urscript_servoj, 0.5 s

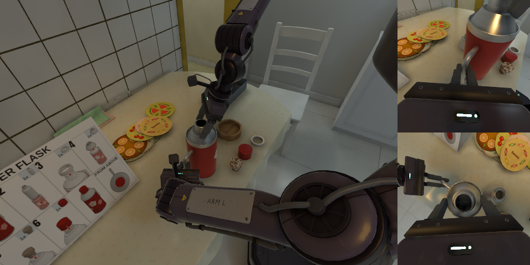R joints 88 30 -116 99 -47 -24 -45, 526 -73 237, 38 13 -91, 32 -95 0, 80. L joints 49 18 -83 37 -31 41 -156, 570 17 127, 13 -87 -47, -99 -15 0, 11. Torso joints 909. Base. Camera 415 413 689, 17 -70 -70, -98 -20 -4
servoj([1.5301, 0.5176, -2.0234, 1.7265, -0.8138, -0.4187, -0.7805]) # right
rq_move(70) # right
servoj([0.8564, 0.3060, -1.4409, 0.6395, -0.5466, 0.7147, -2.7142]) # left
rq_move(229) # left
set_torso([0.909])
set_base([0.000, 0.000, 0.0000])

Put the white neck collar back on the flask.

servoj([1.5624, 0.6111, -2.0387, 1.9487, -0.8826, -0.5295, -0.6237]) # right
servoj([0.8552, 0.3068, -1.4401, 0.6411, -0.5442, 0.7145, -2.7166]) # left
rq_move(255) # left
set_base([0.000, 0.000, -0.0003])
